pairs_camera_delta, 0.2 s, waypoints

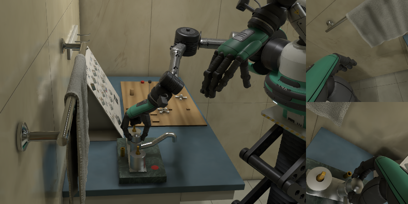R -56 115 1158, -5 92 39, -99 -9 8, 26, tips 16 26 124, 24 67 125, 6 68 125, -10 42 57, -21 40 52. L 168 -36 783, -5 92 39, 89 -14 43, 96, tips 15 12 123, 21 -106 124, 4 -106 125, -13 -107 122, -28 -104 102. Base. Camera 669, 5 -92 -39

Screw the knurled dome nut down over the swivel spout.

R: position x=-1 y=-1 z=+0 rotation rx=-0.6 ry=+24.3 rz=+10.7 grip=-14 thumb thumb_x=+2 thumb_y=+14 thumb_z=-4 index index_x=-1 index_y=-7 index_z=-2 middle middle_x=+0 middle_y=-8 middle_z=-3 ring ring_x=+0 ring_y=+1 ring_z=-1 little little_x=+0 little_y=+1 little_z=-1 | L: position x=+0 y=+0 z=+0 | base forward=+0 left=+0 turn_left=+0.0
